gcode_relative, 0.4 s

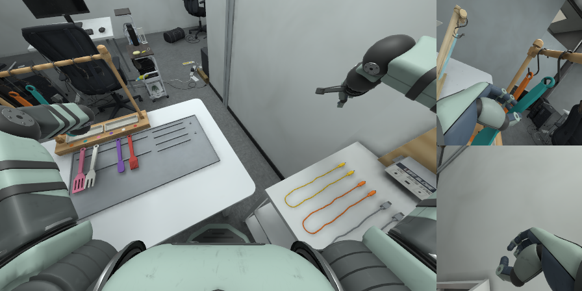R 562 -446 272, 2 -32 -95, 87 -46 17, 7, tips 15 25 90, 15 53 92, 6 36 62, -8 34 56. L 570 669 226, 83 53 -16, 54 -84 1, 11, tips 13 -27 104, 20 -50 105, 5 -51 105, -8 -36 47. Base. Head 0 55. Camera 127 0 618, 57 0 -82, 0 -100 0

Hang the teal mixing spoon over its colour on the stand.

T1 G91 G1 X0.0 Y0.0 Z0.0 A0.0 B0.0 C0.0 S7.1
T2 G91 G1 X13.8 Y5.2 Z-6.5 A3.7 B-7.5 C-0.1 S0.0
T2 M100 (thumb) 0.0 2.0 1.5
T2 M100 (index) -0.4 -1.3 0.4
T2 M100 (middle) 0.3 -0.9 0.4
